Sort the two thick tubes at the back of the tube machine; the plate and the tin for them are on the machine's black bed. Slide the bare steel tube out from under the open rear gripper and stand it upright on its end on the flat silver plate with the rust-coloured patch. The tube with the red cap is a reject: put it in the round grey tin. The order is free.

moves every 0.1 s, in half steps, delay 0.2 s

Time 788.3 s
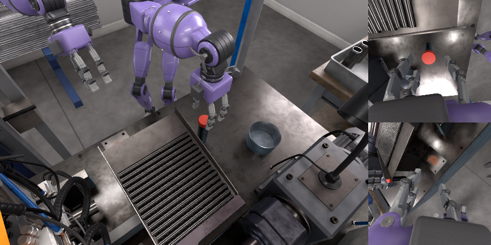C555 R430635382536583458423552538056e344595461 L521648364500600500434500575078e466597427

hold
L500506500
L502514500
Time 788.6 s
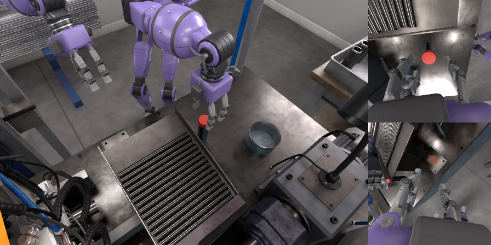C555 R431635382536584458423552538056e344595461 L521648364500600500434500575078e466597427

L502528500
L500538500
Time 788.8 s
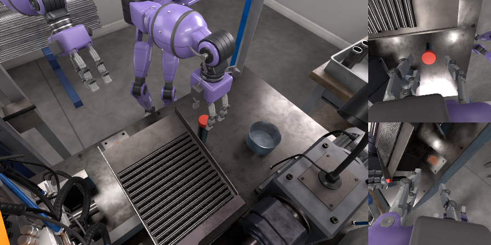C555 R431635382536584458423552538056e344595461 L521648364500600500434500575078e466597427

L500546500
L500550500
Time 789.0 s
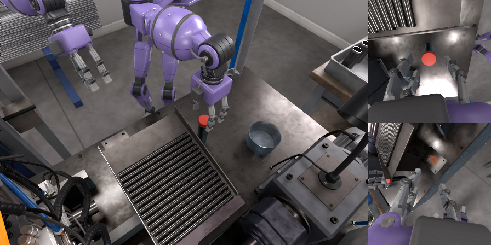C555 R431635382536584458423552538056e344595461 L521651364500600500434500575078e466599427

L500548500
L500542500500500500460
